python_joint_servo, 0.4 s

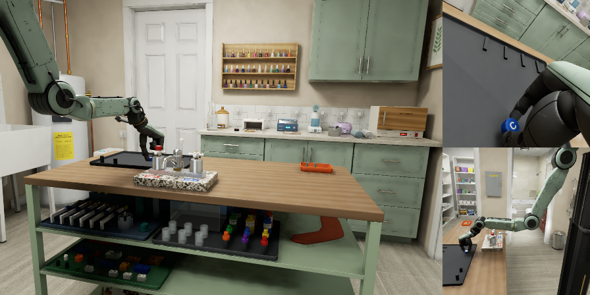R joints 2 16 75 -10 -55 17, 698 -28 874, 0 0 -100, 96 -27 0, 9, tips 19 35 149, 21 73 151, 8 53 81, -13 49 72. Torso joints 796. Base. Camera -402 -769 1143, 93 34 -17, 34 -94 2
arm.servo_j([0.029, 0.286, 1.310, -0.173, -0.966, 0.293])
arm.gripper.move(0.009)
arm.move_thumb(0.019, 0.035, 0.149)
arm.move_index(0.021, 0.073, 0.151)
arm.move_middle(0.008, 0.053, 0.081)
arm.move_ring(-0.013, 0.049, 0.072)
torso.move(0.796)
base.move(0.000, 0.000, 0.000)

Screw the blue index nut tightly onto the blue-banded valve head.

arm.servo_j([0.133, 0.255, 1.578, -0.038, -1.188, 0.064])
arm.gripper.move(0.000)
arm.move_thumb(0.021, 0.050, 0.145)
arm.move_index(0.023, 0.059, 0.146)
arm.move_middle(0.008, 0.053, 0.077)
arm.move_ring(-0.013, 0.051, 0.068)
